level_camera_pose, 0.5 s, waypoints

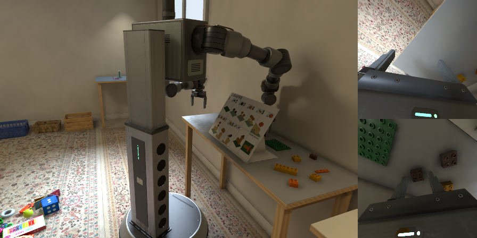R 549 516 1327, 0 100 0, -85 0 53, 52. L 159 463 1722, 0 100 0, 75 0 -66, 110. Base. Camera 551, 0 32 95, 100 -1 0
R637629582500600500415500553052 L540616681500600500575500434110 B500500500

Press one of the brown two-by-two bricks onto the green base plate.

R637632582500600500415500553052 L540616680
